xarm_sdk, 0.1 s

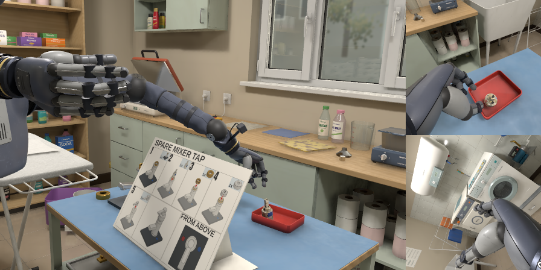R 522 -142 503, 79 60 10, 61 -78 -17, 96, tips 15 -12 123, 21 106 124, 4 106 125, -13 107 122, -28 104 102. L 617 570 118, 38 -29 -88, -58 -82 2, 14, tips 15 -26 124, 15 -68 126, 6 -43 74, -10 -40 66, -21 -39 59. Base. Camera 815 -623 527, -31 93 -21, 95 32 3
right.set_servo_cartesian([522.3, -142.5, 503.5, -57.6, -78.7, -84.9])
right.set_gripper_position(850)
right.move_thumb(14.9, -12.1, 123.1)
right.move_index(21.1, 105.6, 124.2)
right.move_middle(3.9, 106.3, 125.3)
right.move_ring(-12.5, 106.7, 121.6)
right.move_little(-28.1, 104.4, 102.2)
left.set_servo_cartesian([616.9, 569.6, 118.0, 178.7, -28.3, -34.6])
left.set_gripper_position(128)
left.move_thumb(15.4, -26.1, 124.1)
left.move_index(15.1, -68.2, 125.8)
left.move_middle(5.9, -43.0, 73.6)
left.move_ring(-9.8, -39.7, 65.6)
left.move_little(-21.2, -39.3, 59.1)
base.move(0.0, 0.0, 0.0)

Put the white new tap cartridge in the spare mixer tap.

right.set_servo_cartesian([521.7, -142.3, 503.7, -57.7, -78.7, -84.9])
left.set_servo_cartesian([570.3, 577.0, 128.0, 178.6, -29.7, -33.6])
left.set_gripper_position(129)
left.move_thumb(15.3, -26.3, 124.1)
left.move_index(15.0, -68.0, 125.8)
left.move_middle(5.7, -43.1, 73.9)
left.move_ring(-9.8, -39.9, 65.0)
left.move_little(-20.9, -39.2, 59.1)
